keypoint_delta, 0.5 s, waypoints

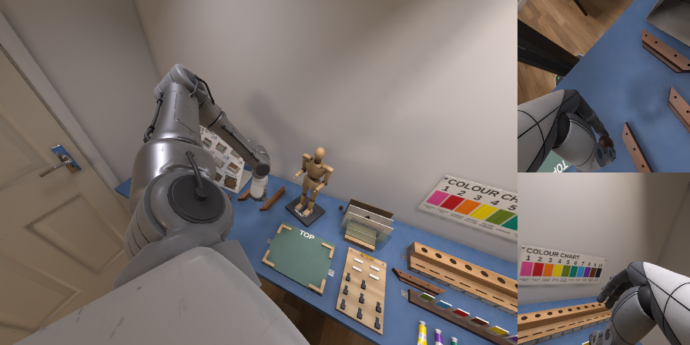R 563 471 44, 26 85 45, 89 -40 23, 42, tips 14 21 134, 26 79 135, 7 80 135, -11 44 71. L 22 680 589, 39 84 37, 39 -52 76, 5, tips 16 -36 134, 17 -66 135, 7 -49 68, -11 -46 60. Base. Head 57 42. Camera 803, 0 67 74, 100 0 0

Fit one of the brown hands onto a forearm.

R500500500504498501496502499t500501499i501501500m500500500r499500499 L506492465543436537553441551t500490497i502511497m500500500r500501500 B500500500
